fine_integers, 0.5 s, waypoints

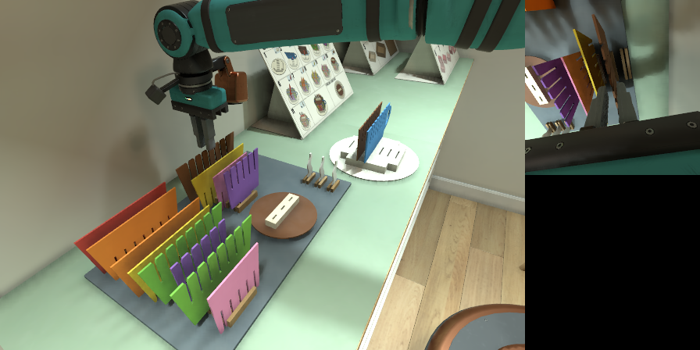R 834 -90 139, 0 0 -100, 97 -24 0, 14. Camera 502 420 462, 31 -76 -57, -94 -34 -5
83390,-8991,13911,24732,19356,-32,1409

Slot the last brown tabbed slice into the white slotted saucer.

83342,-9010,11227,24731,19353,-29,1409
